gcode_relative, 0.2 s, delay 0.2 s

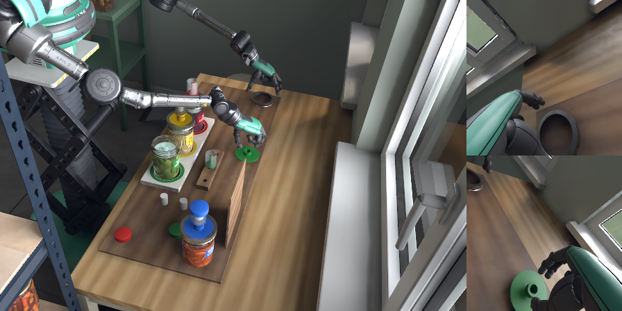R 639 19 60, 5 3 -100, 86 50 6, 38, tips 15 20 124, 24 73 126, 7 73 125, -10 40 66, -21 39 60. L 620 362 58, 0 0 -100, -97 -25 0, 96, tips 15 12 123, 24 -105 124, 6 -106 126, -10 -40 66, -22 -39 59. Base. Camera 806 -1079 963, -14 74 -65, 97 25 7

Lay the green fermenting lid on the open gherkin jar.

T1 G91 G1 X0.3 Y-0.4 Z-12.4 A0.0 B0.0 C0.0 S34.8
T1 M100 (thumb) 0.0 -1.3 0.5
T1 M100 (index) 0.0 1.8 0.4
T1 M100 (ring) -1.0 -0.1 0.0
T1 M100 (little) -0.1 0.5 1.0
